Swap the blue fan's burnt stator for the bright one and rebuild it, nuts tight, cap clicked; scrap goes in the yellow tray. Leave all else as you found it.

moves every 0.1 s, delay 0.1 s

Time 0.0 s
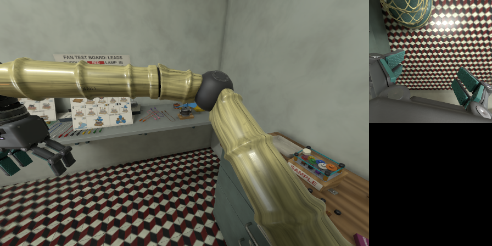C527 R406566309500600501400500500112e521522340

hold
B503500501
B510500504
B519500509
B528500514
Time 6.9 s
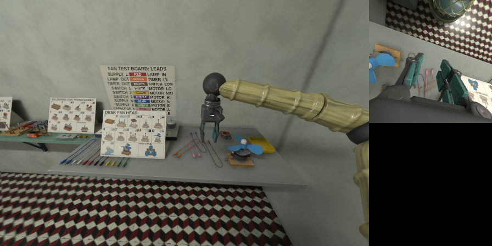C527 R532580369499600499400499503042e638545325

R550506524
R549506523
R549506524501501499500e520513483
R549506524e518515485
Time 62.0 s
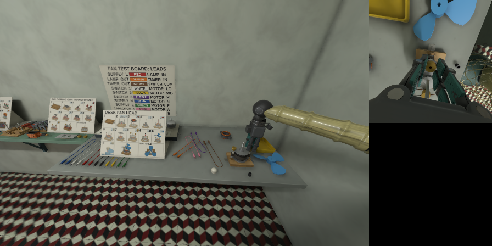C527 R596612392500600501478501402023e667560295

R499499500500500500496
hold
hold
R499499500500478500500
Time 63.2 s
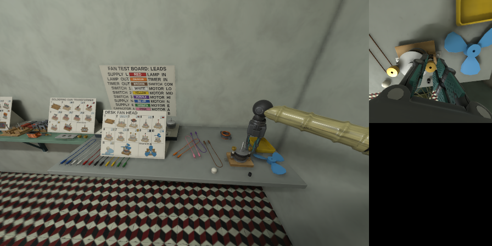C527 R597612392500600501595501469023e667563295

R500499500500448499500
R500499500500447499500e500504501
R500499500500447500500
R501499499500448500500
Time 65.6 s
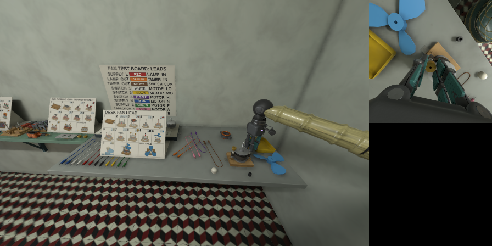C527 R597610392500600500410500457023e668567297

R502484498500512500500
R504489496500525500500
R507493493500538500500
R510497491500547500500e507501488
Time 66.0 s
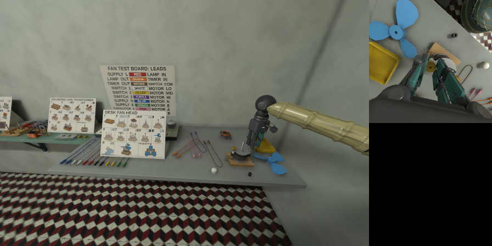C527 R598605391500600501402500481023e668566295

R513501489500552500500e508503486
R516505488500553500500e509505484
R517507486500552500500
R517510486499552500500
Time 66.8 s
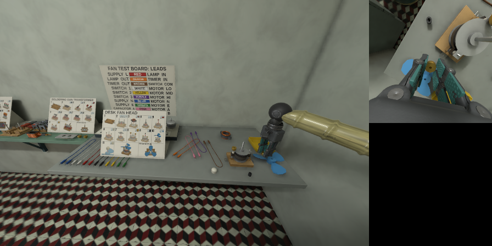C527 R611613380500600501480499598022e675568281

R504520497500551500500e503506494
R502519498500543500500e502506496
R500519499500532500500
R499521500500518500500
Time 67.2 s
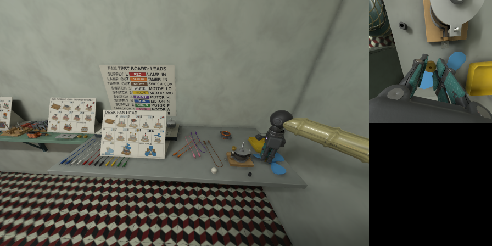C527 R613621379500600500546500589022e677572278

R499523500
R500520500
R500514499
R499508500
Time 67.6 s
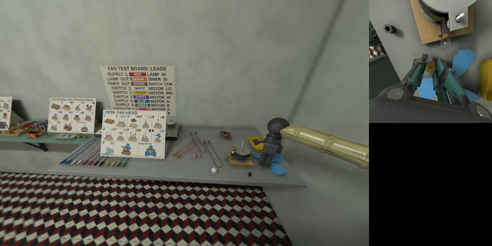C527 R613631379500600500555500583022e677574278

R499504500
hold
hold
R500501500500500500510
hold
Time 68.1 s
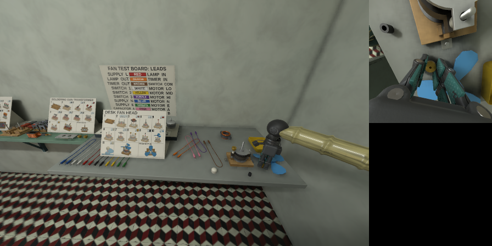C527 R613632379500600501555500583022e677574278

hold
R499499500
R499497500
R499494500
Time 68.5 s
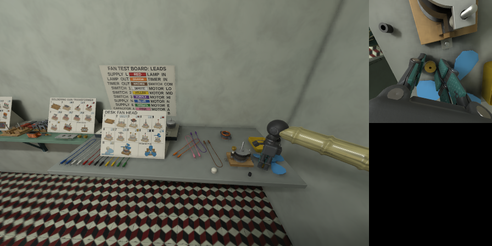C527 R613632379500600500555500583033e677574278

R499489500
R499483499
R498475500500505500500
R496465501500514500500
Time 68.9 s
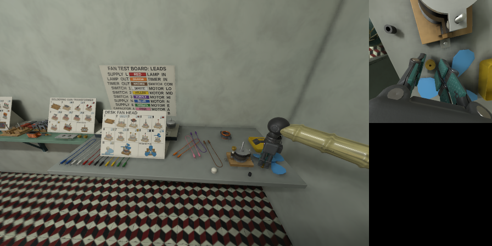C527 R613627379500600501556500583033e677572278

R490457503500526500500e495488509
R483453505500536500500e492485515
R475455508500542500500e488482522
R467459511499545500500e485480527
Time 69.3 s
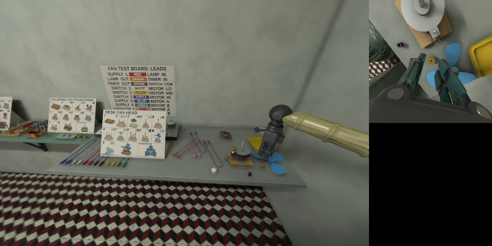C527 R610611380499600501581500559033e675568281

R461466513499545500500e481478531
R457472515500545500500e478478533
R454479516500545499500e476479534
R452486516500545500500e475480533
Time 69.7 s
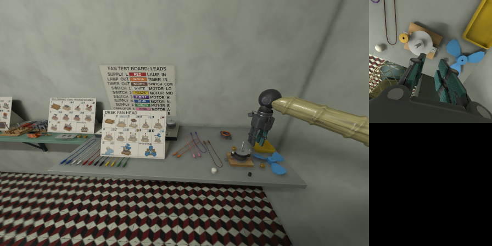C527 R591595387500600501599500488033e665557297

R456496515500545500500e477485529
R465507512500545500500e482493523
R478518508501545500500
R490527504501545500500
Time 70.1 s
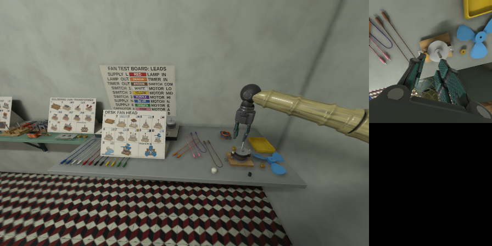C527 R575595392500600500570500429033e657552308

R497527501501545501500
R500523500500545501500e502504499
R500516499500540500500e502504499
R499510499500531500500e501503500
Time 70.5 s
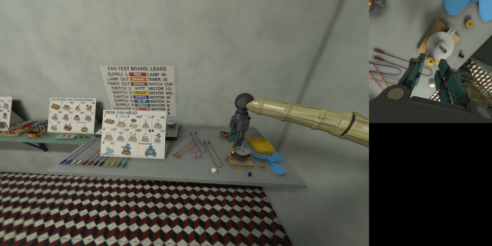C527 R573605393500600501519501402033e657553308

R500504500501520500500
R500501500501509500500
R500500500500502500500
hold
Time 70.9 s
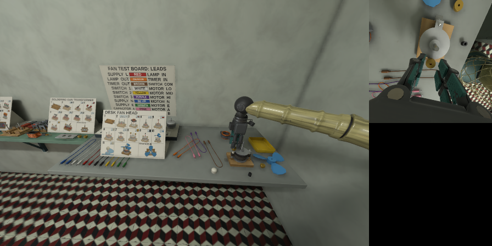C527 R573608393500600501486501401033e657554308

hold
hold
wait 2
R499505499
R500511499
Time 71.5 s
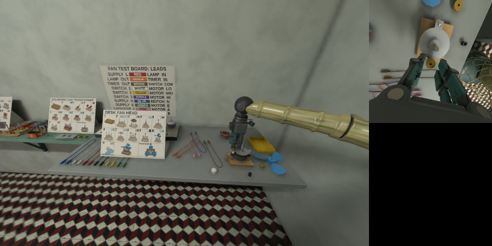C527 R573608393500600501487501401033e657554308

R500511499
R500508500
hold
hold
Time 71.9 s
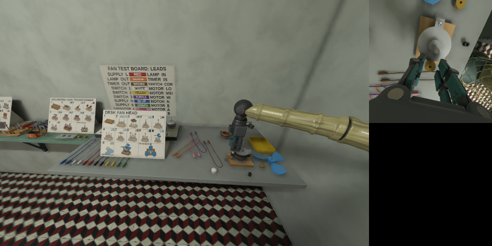C527 R573612393500600501487501401033e657555308

R500500499500500500483
hold
R499500500
hold
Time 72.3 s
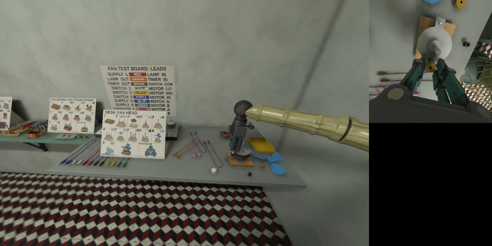C527 R574612393500600501487501401023e657555308

hold
R499499499500500500491
hold
hold
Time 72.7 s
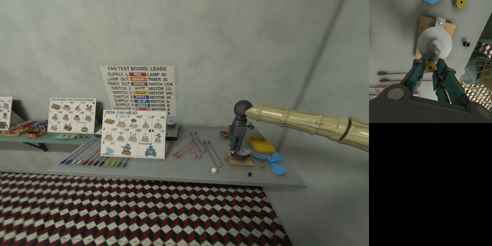C527 R574612393500600501487501401022e657555308

R499499499500479500500
R499499499500457500500
R499499499500448500500e501507501
R499499499500447500500
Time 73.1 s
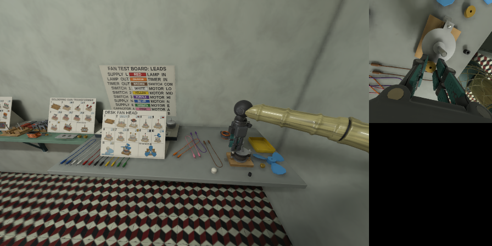C527 R574612393500600501526501404022e658556308

R500499499500447500500
R500499499500447500500e501507501
R500499499500447500500
R500499499500447500500
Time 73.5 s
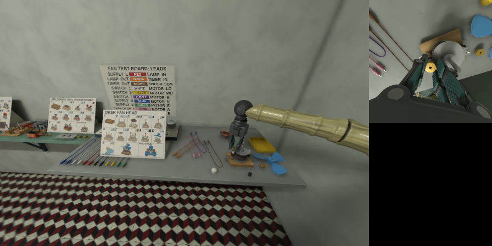C527 R574612393500600501581501442022e658558308

R500499499500447500500
R500499499500447500500e501505500
R500499499500447500500
R500499499500447500500
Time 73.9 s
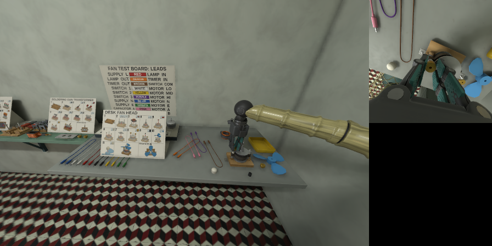C527 R574612393500600501599500516022e658560308

R501499499500447500500e501507501
R501499499500447500500
R501499499500447499500
R501500499500447499500
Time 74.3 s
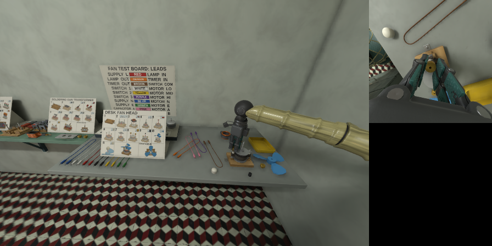C527 R574612393499600501551499586022e659563308

R501500500500447499500e500505501
R501500500500447499500
R501500500500447499500
R501500500500447500500e500504501
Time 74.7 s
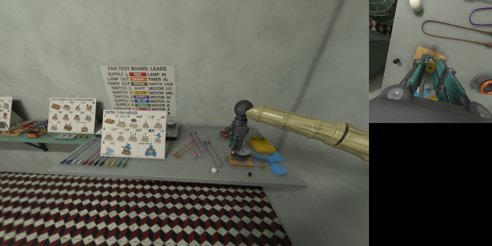C527 R574612393500600501485499599022e659564309

R501500500500447500500
R501500500500447500500e501505500
R500500500501447499500
R500500500501447499500
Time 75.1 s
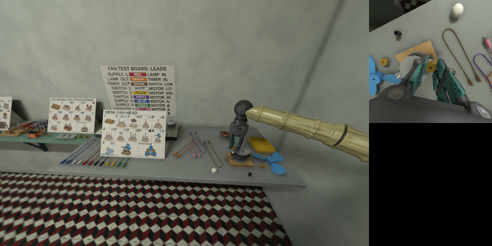C527 R574612393499600500420499560022e659565309

R500500500500447500500e501505500
R500500500500448500500
R500500500500448500500
R500500500500457500500e501505500
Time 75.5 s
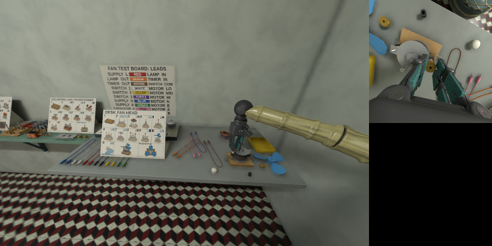C527 R574612393500600501403500476022e659567310

R500500500500478500500
R500500500500494500500
hold
hold
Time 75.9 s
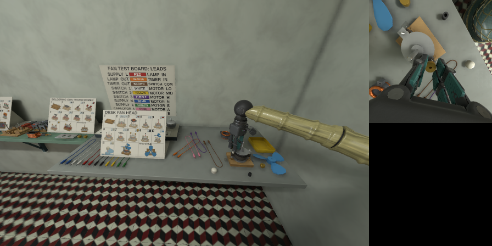C527 R574612393500600501414500449022e659568310

R500500500500521500510
R500500500500542500500
R500499500500551500500
R499499500500551500500e500499500
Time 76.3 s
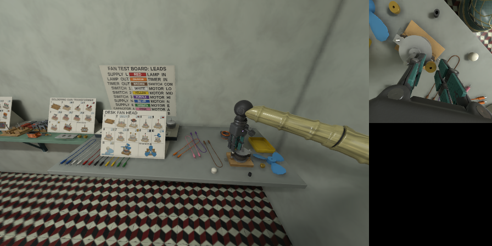C527 R574612393500600501403500477032e659567310

R499499499500551500500
R500500499500551500500
R500499499500551500500
R499499500500551500500e500497499
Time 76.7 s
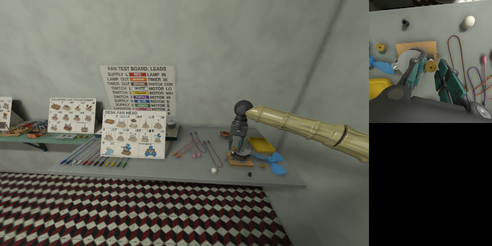C527 R574612393500600501414500550032e659566309

R499499500500551500500
R500500500500551500500e500500500
R500500500500551500500
R500500500500551500500
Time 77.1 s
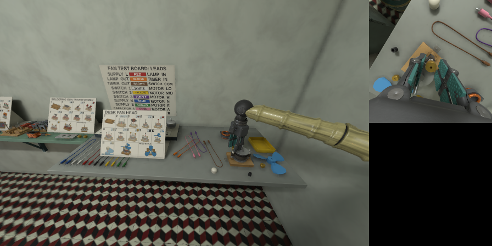C527 R574612393500600501482499598032e659564309

R499500500500550500500
R499499499500550500500e500497499
R499499499500551500500
R500500500500551500500
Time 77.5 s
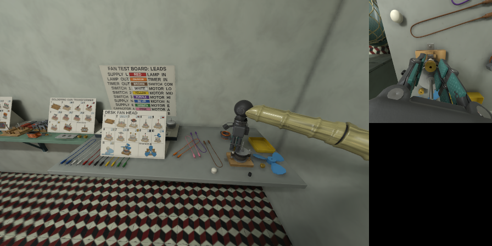C527 R574612393500600501546500589032e659562309

R499499500500551500500e500496499
R499499500500551500500
R499499500500551500500e500499500
R499499500500551500500
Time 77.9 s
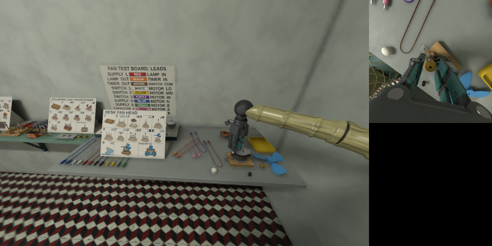C527 R574612393500600501597500524032e658560308

R499500499500551500500
R499500500500550500500
R499500500500550500500e500497499
R499499500500551500500
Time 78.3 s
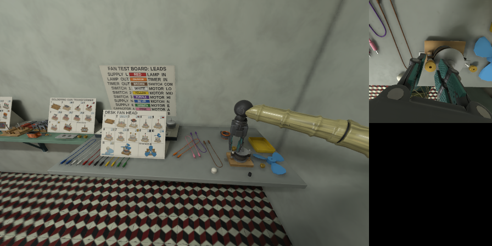C527 R574612393500600500587501451032e658558308

R500500500500551500500
R499499500500551500500e499496500
R499500499500551500500
R500500500500543500487
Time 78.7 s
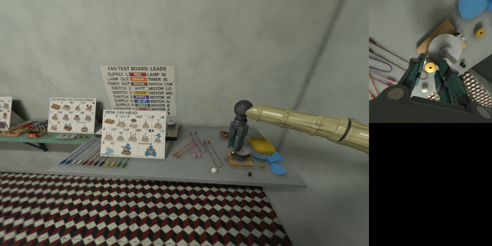C527 R573612393499600501538501407032e658557308

R500499500500525500500
R499499500500511500500
hold
hold
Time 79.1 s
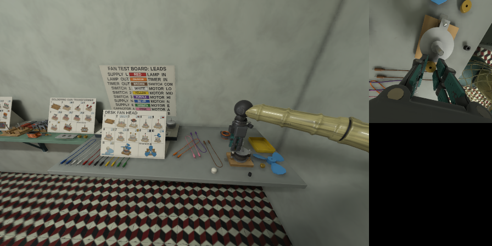C527 R574612393499600501496501400023e658555308

R499500499500500500496
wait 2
R499500499500478500500e500504501
R499499499500456499500
R499499499500448499500
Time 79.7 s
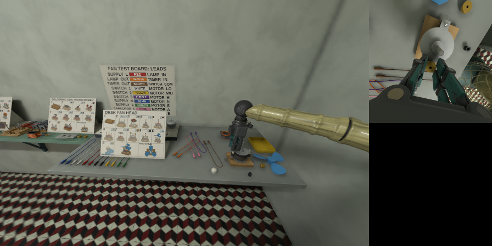C527 R574612393500600501507501400023e658556308

R499499499500447500500e501506501
R499499499500447500500
R500499499500447500500
R500499499500447500500e501507501
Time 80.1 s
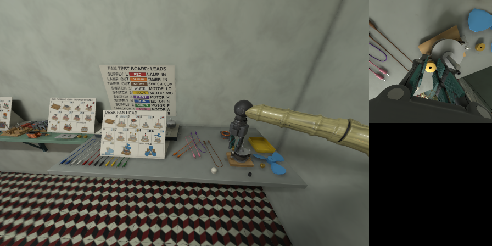C527 R573612393500600501575501434023e658558308

R500499499500447500500
R500500499500447500500
R500500499500448500500e500505501
R500500499500448500500
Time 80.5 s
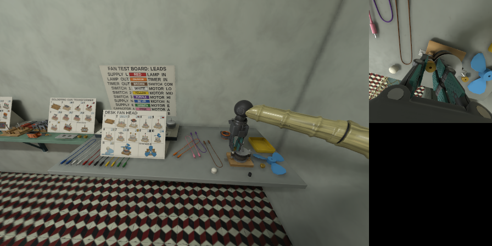C527 R574612393500600501599500516023e658560308

R500499499500447499500
R500499499500447499500e500507502
R500499499500448499500
R500500499500448500500
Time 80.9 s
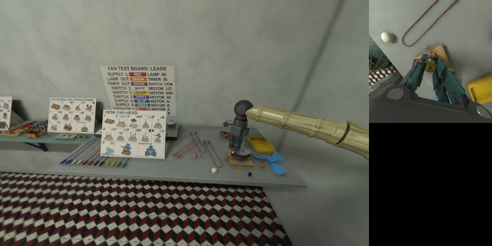C527 R574612393500600501567499574023e659562308

R500500499500447500500
R500500500500447499500
R500500500500448499500e500504501
R500500500500448499500
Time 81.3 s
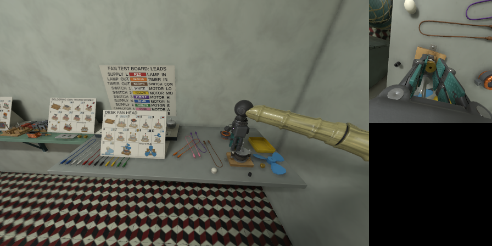C527 R574612393499600501495499600023e659563309

R500500500500448499500e500507502
R500500500500448500500
R500500500500447500500
R500500500500447500500
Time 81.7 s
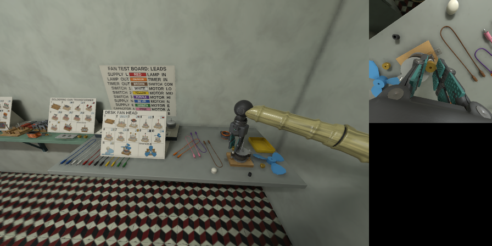C527 R574612393500600501427499568023e659566309

R500500500500448499500e500504501
R500500500500448499500
R500500500500448500500
R500500500500448500500e500505501
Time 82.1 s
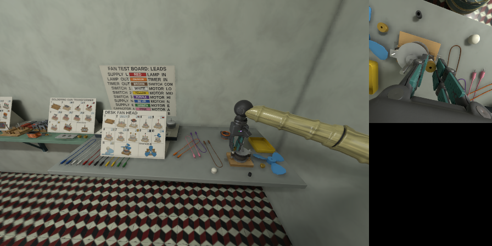C527 R574612393500600501400500496023e659567310

R500500500500457500500
R500500500500478500500
R500500500500494500500
hold
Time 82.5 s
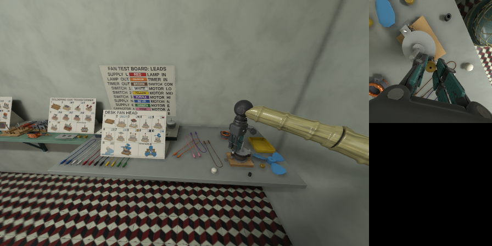C527 R574612393500600500419500442023e659568310

hold
R500500500500522500510
R500500500500543500509
R500500500500551500500e500497499
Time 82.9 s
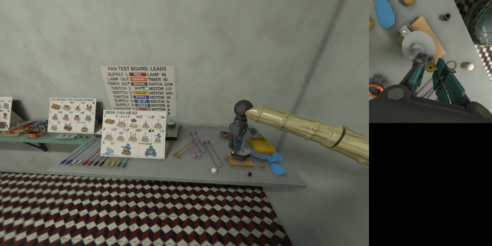C527 R574612393500600500408500460028e659567310

R499499499500552500500
R499499499500552500500e500499500
R499499500500552500500
R500500500500552500500
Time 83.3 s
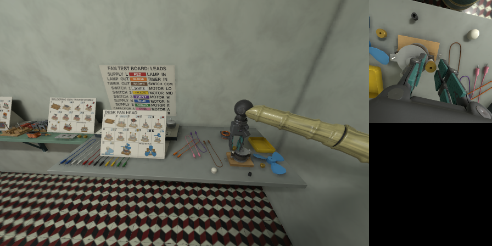C527 R574612393500600501403499526032e659566309

R500500500500552500500
R499499499500552500500e500497499
R499499499500551500500
R500500500500551500500
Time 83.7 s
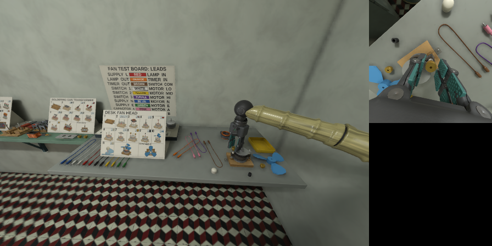C527 R574612393500600501458499591032e659564309

R500500500500552500500e500499500
R499499500500552500500
R499500500500552500500
R500499500500552500500
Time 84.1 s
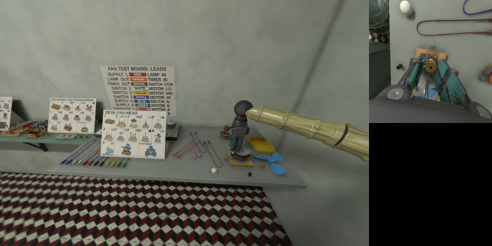C527 R574612393500600501533499594032e658563309

R500499499500551500500e500497499
R499499500500551500500
R499500500500552500500
R499499500500552500500e500497499
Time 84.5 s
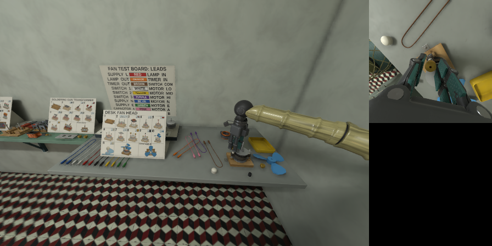C527 R574612393500600500585500553032e658561309

R499499499500552500500
R499500500500552500500
R499500500500551500500e500496499
R499500500500551500500
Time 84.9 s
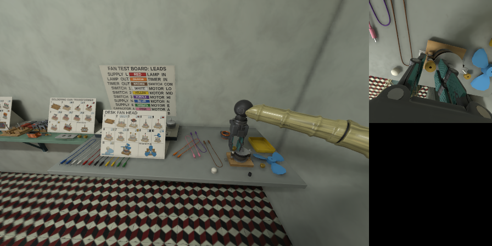C527 R573612393500600500598500479032e658559308

R500499500500552500500
R499499500500552500500e500497499
R499500499500552500500
R499500500500552500500
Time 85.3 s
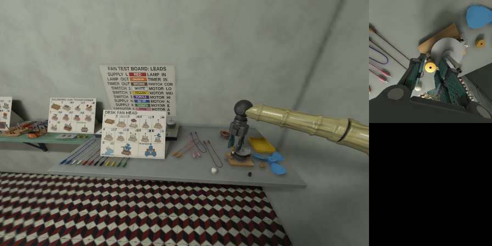C527 R573612393499600501547501412032e658557308

R500499500500543500488
R499499500500525500500
R499500499500511500500e500502501
hold
